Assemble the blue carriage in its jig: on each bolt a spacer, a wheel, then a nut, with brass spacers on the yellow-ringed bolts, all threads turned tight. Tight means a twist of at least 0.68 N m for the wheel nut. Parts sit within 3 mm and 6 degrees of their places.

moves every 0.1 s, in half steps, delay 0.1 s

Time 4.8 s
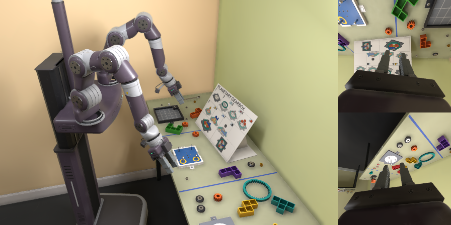C532 R504709468549583473547501588031e450599497 L519709612549587500501500600029e469594613

R498530501e498534499 L498532501e500536500
R498530501e498534499 L498532501e500536500
R498534501e501536498 L498534501e500538500
R498536499e501538498 L498536499e500538500
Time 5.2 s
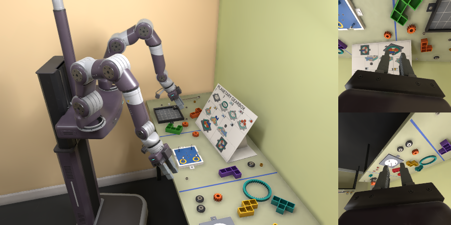C532 R504717468549583473547501588031e450607497 L519717612549587500501500600029e469602613

R500534500e498536499 L500534500e498536499
R498524501e493530502 L500524500e492530500
R498510501e493516502 L498510501
hold
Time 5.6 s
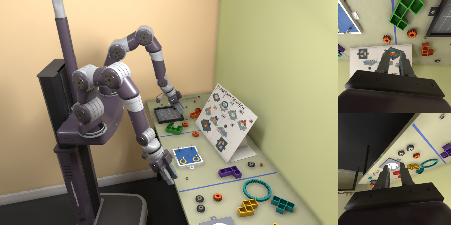C532 R504724468549583473547501588031e449613497 L519724612549587500501500600029e467608613

hold
hold
hold
B501500501
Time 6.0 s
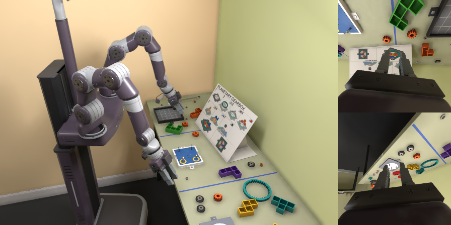C532 R504723468549583473547501588031e449613497 L519724612549587500501500600029e467608613

B507502506
R498498501 B519504515
R503500503500500500500 B532507525
B543510534
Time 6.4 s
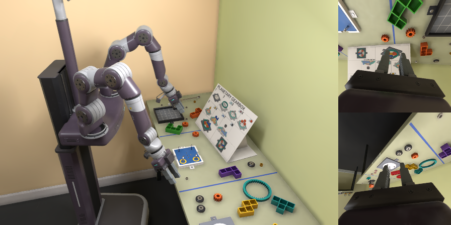C532 R511723472550583475544500590031e460613501 L521723616550587501498500600029e473608617

B552513541
B556515545
B557515546
B554514544
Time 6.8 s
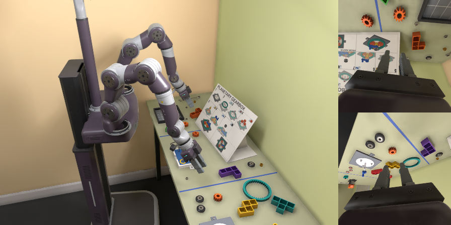C532 R547724493553583481533500595031e492613515 L539724637548587508485500599029e490608632

B549512540
B540510533
B529507523
B515503512
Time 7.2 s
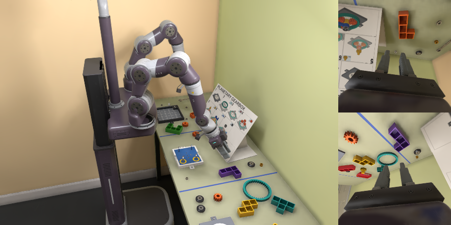C532 R574724515554583487522501598031e514613529 L550724657547587513474500597029e500608644

hold
hold
hold
hold
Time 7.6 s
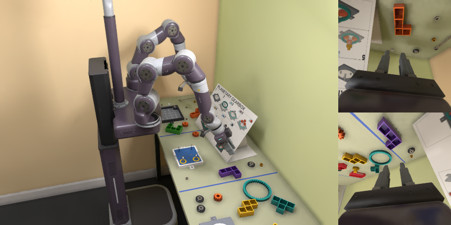C532 R575723516555583488521500598031e515613529 L550723659547587514473500596029e501608645

hold
hold
hold
R494496498
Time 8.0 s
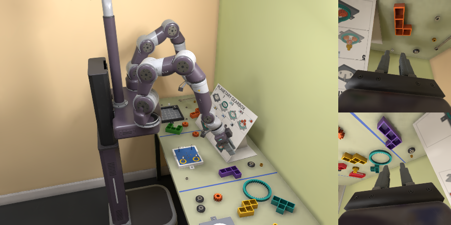C532 R577724517555583488521501598031e516613529 L551724659547587513473500596029e501608645

hold
hold
L509500506
L521500516499498502500
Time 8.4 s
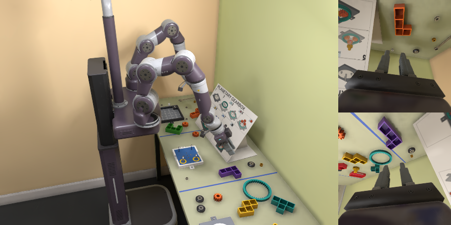C532 R576723517555583488521500598031e516613529 L551724659547587513473500596029e501608645

L538498527499496504500
L554500537499494504500
L570500548498494506500
L581500555498494508500
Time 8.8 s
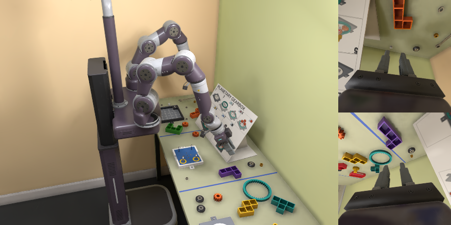C532 R576723517555583488521500598031e516613529 L561724666544589514470500595029e506612649

L583498555498494506500
L581498555498494506500
L576498547498496506500
L570498533499500504500
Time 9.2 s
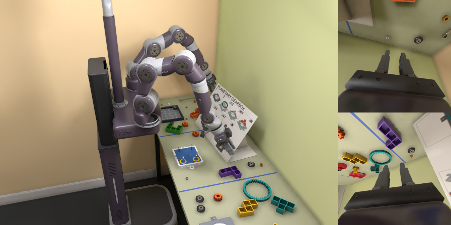C532 R576723517555583488521500598031e516613529 L579724677538592514466500594029e514622654

L556500507499502502500
L542502482499506502500
L527510468500508500500
L514522462501508498500
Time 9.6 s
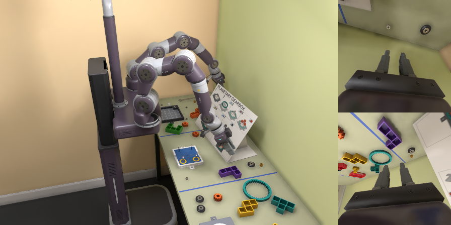C532 R576723517555583488521500598031e515613529 L591725677536593512469500595029e519629653

L506540471501506498500
L503556482
L500566492
L497568497
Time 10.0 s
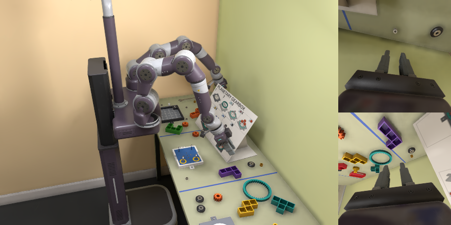C532 R576723517555583488521500598031e515613529 L593735672536593511472500596029e522637651

L498556501
L498544501
L496528499
L496514499
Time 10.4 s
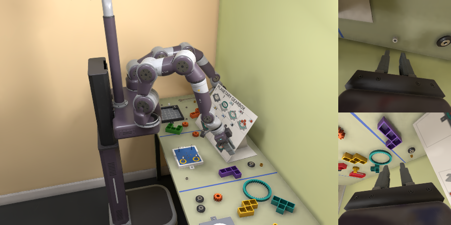C532 R576723517555583488521500598031e515613529 L593748672536593511472500596029e524645652

hold
hold
hold
L498506499500502500496
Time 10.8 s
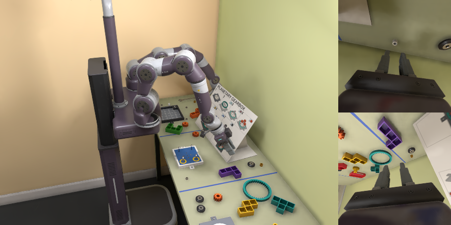C532 R576723517555583488521500598031e515613529 L593749672537592511472500596029e524646652

L497514497
L495526495
L493534494
L495534497
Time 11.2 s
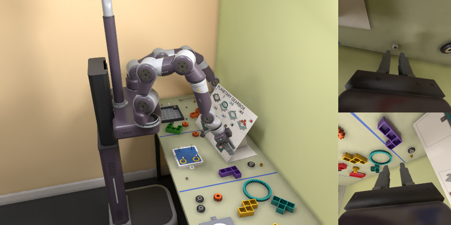C532 R576723517555583488521500598031e515613529 L592755671536593511473500596025e525650652

L499526498
L498516499
L498506499
L496502499
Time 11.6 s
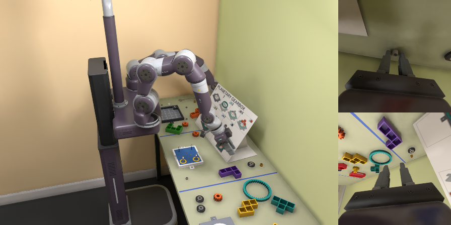C532 R576723517555583488521500598031e515613529 L592759671537592511473500596025e526654652

hold
hold
L498498499498500499487
hold
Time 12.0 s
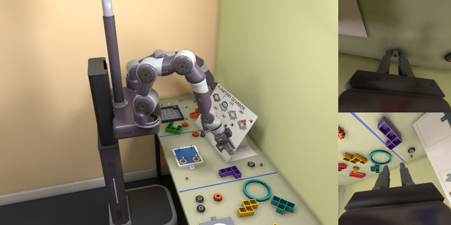C532 R576723517555583488521500598031e515613529 L592759670537592510473500596014e526654652

hold
hold
L498496501
L498488501
L498476499
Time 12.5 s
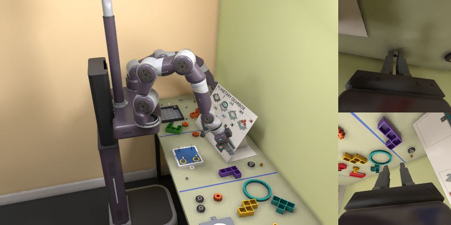C532 R576724517555583488521500598031e515613529 L592758671537592510473501596014e526653652

L500456500
L499438502
L497424503
L496420507
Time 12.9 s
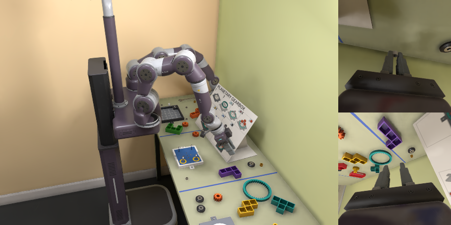C532 R576724517555583488521500598031e515613529 L592746671537592510473501596014e524643652

L495430519500496500500
L490448530500494500500
L478468537500492500500
L464484536500490500500
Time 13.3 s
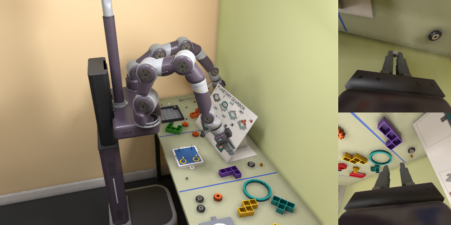C532 R576724517555583488521500598031e516613529 L589734677537592511469501595014e520634654

L445494520500492500500
L428498499499496502500
L413498479
L405498460
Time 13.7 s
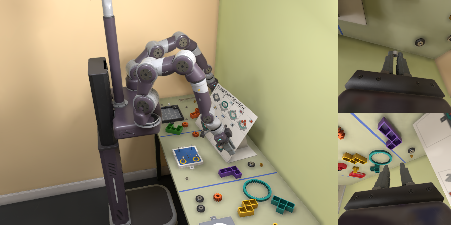C532 R576723517555583488521500598031e515613529 L575734677536592513465501594014e514626655

L409498445502504501500
L419500433500510500500
L431500419499514502500
L440500407498518501500
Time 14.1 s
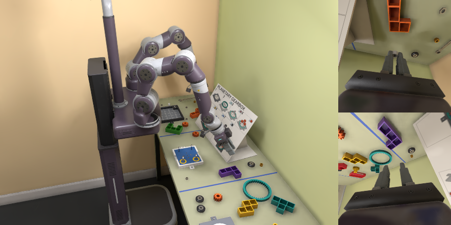C532 R576723517555583488521500598031e516613529 L557734664537592512471500596014e508617648

L446500399498522501500
L449498395500526500500
L449498395500528500500
L449500397498530501500
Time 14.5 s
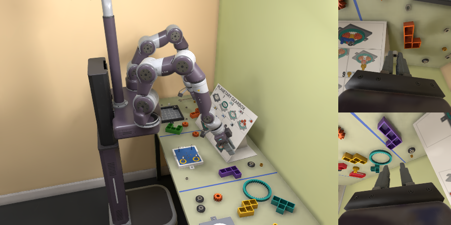C532 R576724517555583488521500598031e516613529 L546734642538592505488499599014e506614637

L449500397498532501500
L453500398498534501500
L468500411498532499500
L487500424498526499500
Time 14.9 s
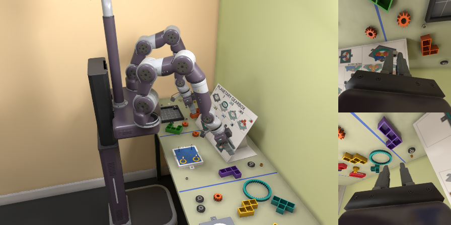C532 R576723516555583488521500598031e516613529 L537734621538592496511499599014e503612625

L513500443498518501500
L538500460498510501500
L550500476498506499500
L549498486
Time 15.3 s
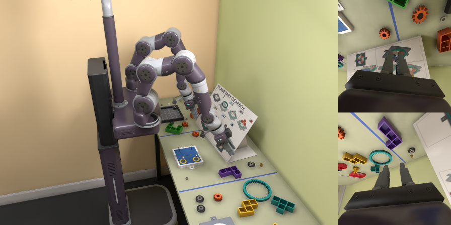C532 R576724516555583488521500598031e516613529 L544734612537593492520500598014e505614620

L537496491
L522498496
L509498496
hold
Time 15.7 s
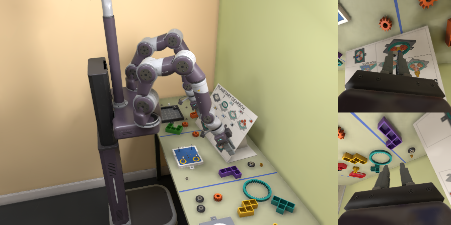C532 R576724516555583488521500598031e516613529 L550734610537592492521500598014e506615619

hold
hold
B498499500
B490494500
B480488500
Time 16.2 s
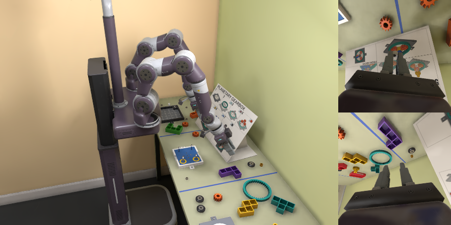C532 R576724516554583488521501598031e514613528 L549734609537592491521501598014e505615618

B469482500
B461477500
L495496497 B453473501
B448470501
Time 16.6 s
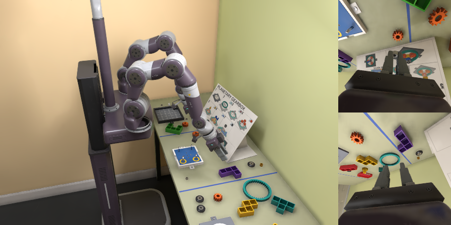C532 R561723502555583488521500598031e500613515 L534734596537592492521501598014e491615605

B446468500
B445467500
B446468501
B450471501
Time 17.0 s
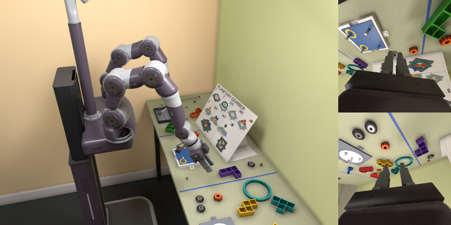C532 R541724483555583488520500598031e480613496 L514734577537592492521500598014e471615586

B455474500
B462478500
B472483500
B482489500
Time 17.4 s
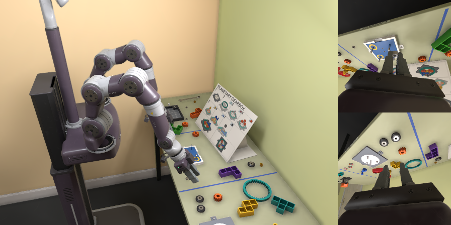C532 R526723470555583489520500598031e466613483 L500734563538592492520500598014e457615573

B492496500
hold
hold
hold
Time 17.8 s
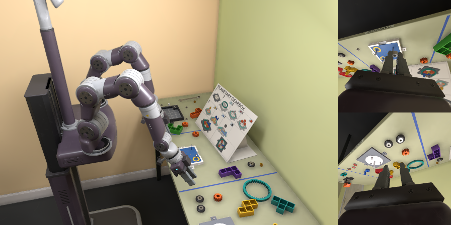C532 R526723469555583488520501598031e465613482 L499734563537592492520501598014e455615572

hold
hold
hold
hold
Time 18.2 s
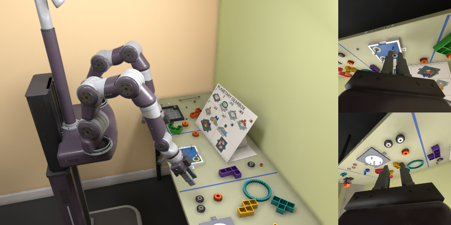C532 R525723468555583488520500598031e465613481 L498734562537592492521500598014e455615571

hold
L509498498
L522498494
L540502490
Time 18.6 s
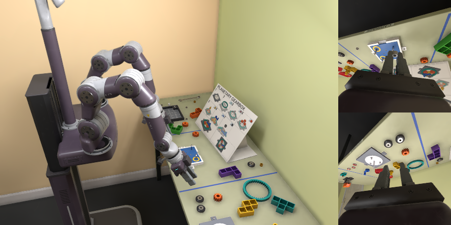C532 R525723469555583488520500598031e465613481 L501734562537592492520500598014e456615571

L553508487
L553518487
L544528489
L527534493
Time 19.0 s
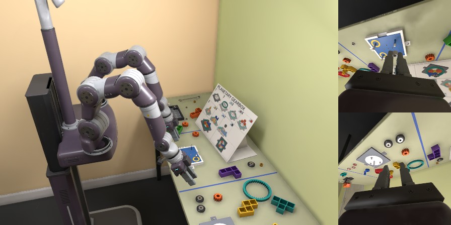C532 R525724469555583488520500598031e465613481 L512738559537593492520501598014e462622570

L509534498
L500524500
L498514501
hold
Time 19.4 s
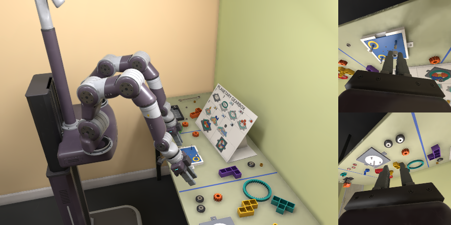C532 R525724469555583488520500598031e465613481 L514744558537592492521500598014e465627569

hold
hold
L496502501
L496508501
L496510501
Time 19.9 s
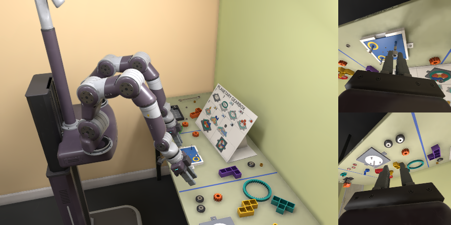C532 R525724469555583488520500598031e465613481 L514745558537592492520501598014e465628569

L498510501
L498508501
L498506501
L498504501502500501500
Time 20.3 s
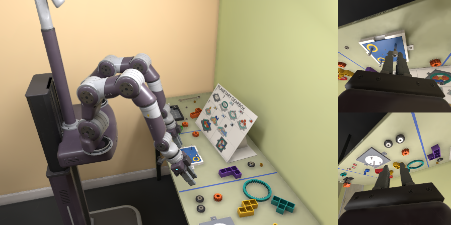C532 R525724469555583488520500598031e465613481 L514747558537592492520501598014e466630569

hold
hold
hold
R495500511500498500500 L498502501
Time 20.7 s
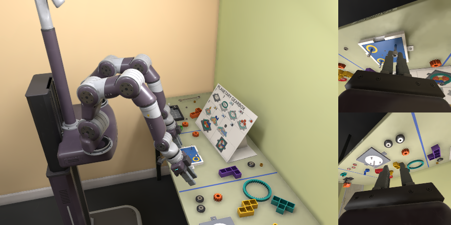C532 R525724469555583488520500598031e465613481 L514748558537593492521500598014e466630568

R493504525501494502500 L498510501
R488508544500488506500 L498518501
R485512564502482509500 L498524501
R483516580501478511500 L498524501
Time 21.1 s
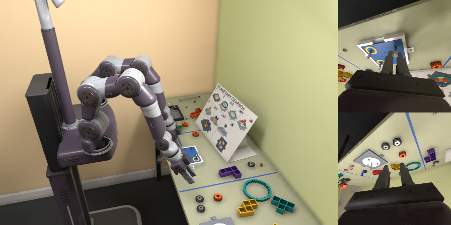C532 R524725476552585492514501599031e465613485 L514751558537593493520500598014e467634568

R480520590501476511500 L498522501
R479522596501474513500 L498512499
R479520594501472513500 L498506499498500499510
R479518586501474511500
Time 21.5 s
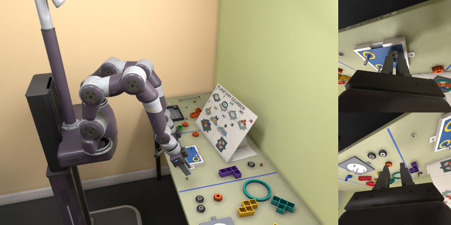C532 R520730495545589501496501600031e468615494 L514755558537593492520500598014e468637568

R482516574500478508500 L498498501500500500500
R486510554500484506500 L498488501
R491506533501490504500 L498474501
R495502517 L498456499
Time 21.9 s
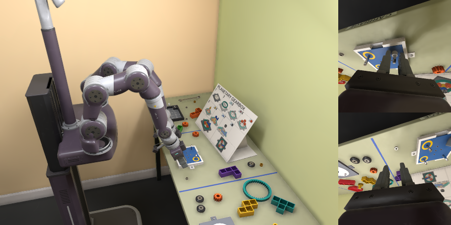C532 R517733508539592507482501598031e469616500 L513754558537593492521500598024e467635568

L499440502
L497430510500498500500
L496430522500494500529
L499446543500490500500
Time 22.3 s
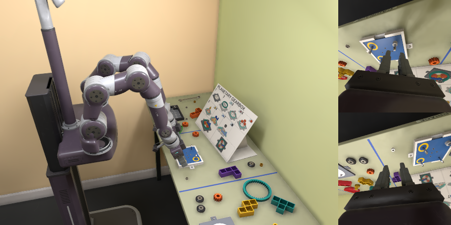C532 R517734510539592508481500598031e469616500 L513741560537592492519500598027e462623570

L498464568500484500500
R498498501 L497480590500478500500
L494492606500474500500
L495498612500472500500
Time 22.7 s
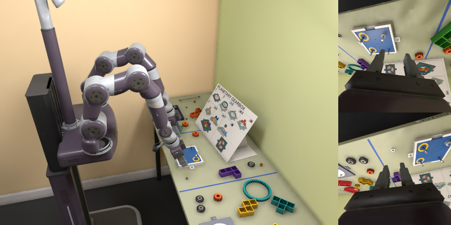C532 R517734510539592508481500598031e469616500 L513734575538592497506500600053e460618580

L494500614502470501500
L496498617502470501500
L496498617502472501500
L493500618500472500500
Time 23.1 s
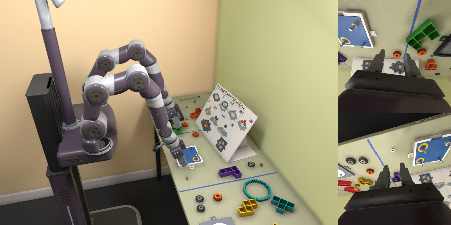C532 R517734510539592508481500598031e469616500 L513734599538593506485500599053e459619593

L491500618501472498500
L491500618501472498500
L493500620500474500500
L493498620500474500500
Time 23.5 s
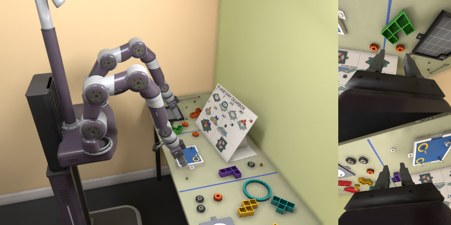C532 R517734510539592508481500598031e469616500 L512734624536592513465500594053e458621606

L491498620502474499500
L489500617502476499500
L490500615502478501500
L494498616502478501500
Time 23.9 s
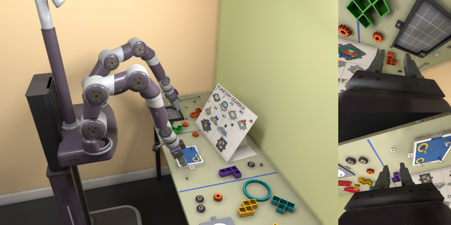C532 R517734510539592508481500598031e469616500 L511734649533592519449500586053e456625618

L494498614502480499500
L493498612502480499500
L493498610502480501500
L494498600502484501500
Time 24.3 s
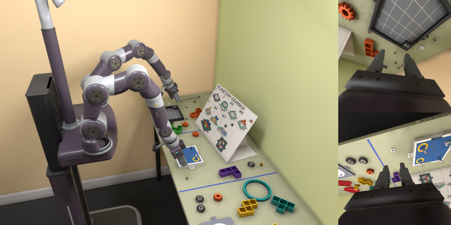C532 R517734510539592508481500598031e469616500 L509734673529592524437500577053e454633629

L494498583502488499500
L497498559502490499500
L496498536
L498498516
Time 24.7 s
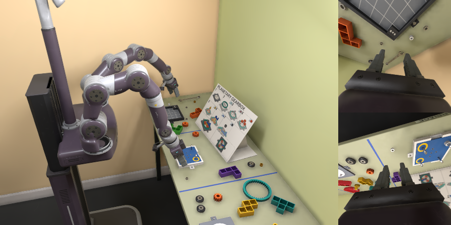C532 R516734510539592507481500598031e469616500 L509734689527592527430500572053e453639635

L499498504501498498500
hold
L499498498500500500500
hold
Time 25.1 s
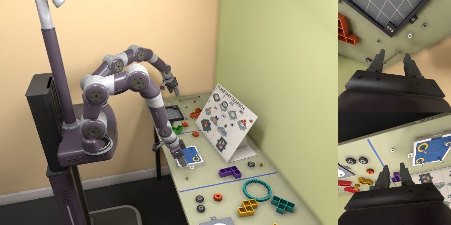C532 R517734510539592507481500598031e469616500 L509734691527592527430500571053e453640635

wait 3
R499498496 L501496496
hold
hold
R501500498
hold
